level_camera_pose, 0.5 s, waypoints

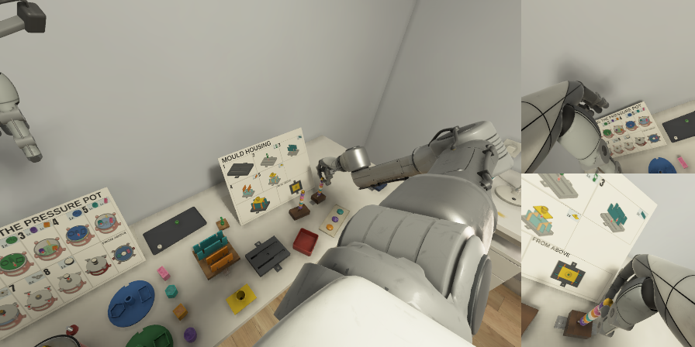R 270 682 727, -2 100 4, -34 -5 94, 1, tips 18 39 122, 19 65 123, 7 47 74, -11 43 66. L -375 200 313, 0 100 0, 78 0 -62, 104, tips 9 10 133, 25 -112 135, 6 -113 135, -11 -113 131. Base. Camera 804, 0 66 75, 100 0 0
R568670432498600504466495594001t500500500i500500500m500500500r500500500 L406550328500600500578500438104t500500500i500500500m500500500r500500500 B500500500

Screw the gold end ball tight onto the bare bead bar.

R567670431503600504571495570000t501509497i501491496m500500495r500501495
